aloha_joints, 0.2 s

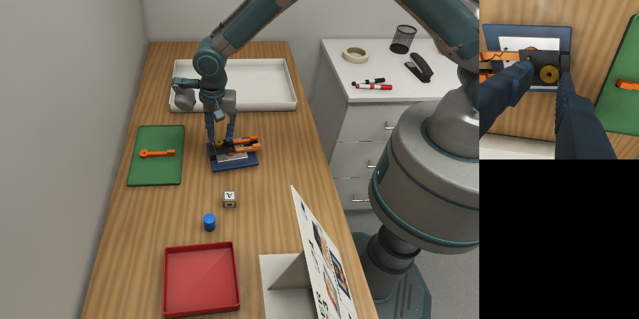R joints -16 50 88 0 42 83, 628 170 87, 1 0 -100, 92 39 1, 32. Torso joints 252. Base. Camera 282 788 736, 27 -63 -73, -91 -42 3
[-0.278, 0.871, 1.536, -0.002, 0.726, 1.446, 0.36, 0.252, 0.000, 0.000, 0.000]

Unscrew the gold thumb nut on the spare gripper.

[-0.277, 0.895, 1.534, -0.002, 0.702, 1.447, 0.36, 0.252, 0.000, 0.000, 0.000]
